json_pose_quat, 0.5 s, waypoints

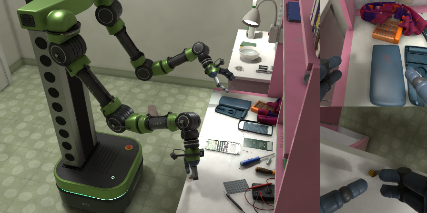R 670 -414 15, 2 -3 -100, -43 90 -3, 15, tips 0 -17 129, 12 15 131, -12 16 130. L 739 193 97, 79 -2 -61, -11 -99 -10, 94, tips 0 56 146, 12 -55 147, -12 -55 147. Camera 843 -1366 1064, -24 77 -59, 96 28 -3
{"right": {"position": [0.670, -0.414, 0.015], "rotation": [0.004, -0.219, 0.976, -0.017], "gripper": 0.015, "thumb": [0.000, -0.017, 0.129], "index": [0.012, 0.015, 0.131], "middle": [-0.012, 0.016, 0.130]}, "left": {"position": [0.739, 0.193, 0.097], "rotation": [0.022, -0.894, 0.070, -0.441], "gripper": 0.094, "thumb": [0.000, 0.056, 0.146], "index": [0.012, -0.055, 0.147], "middle": [-0.012, -0.055, 0.147]}}

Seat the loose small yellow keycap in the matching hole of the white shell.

{"right": {"position": [0.672, -0.414, 0.003], "rotation": [0.004, -0.215, 0.976, -0.017], "index": [0.012, 0.016, 0.131]}, "left": {"gripper": 0.093, "index": [0.012, -0.055, 0.146], "middle": [-0.012, -0.055, 0.146]}}
